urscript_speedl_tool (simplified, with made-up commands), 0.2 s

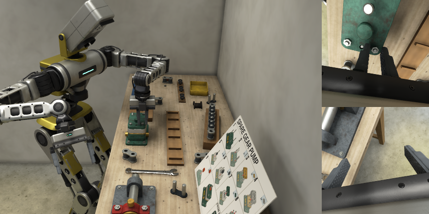R -278 693 866, 31 81 -50, -85 0 -53, 110. L -66 721 1221, 0 100 0, 100 0 5, 22. Base. Camera 826, 1 47 88, 100 -2 0

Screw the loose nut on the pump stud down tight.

right: speedl(in_tool([0.000, 0.000, 0.000, 0.00, 0.00, 0.00]), a=5)
right: rq_move(0)
left: speedl(in_tool([0.000, 0.002, 0.000, 0.00, 0.01, -2.15]), a=5)
left: rq_move(205)
set_base([0.000, 0.000, 0.00])
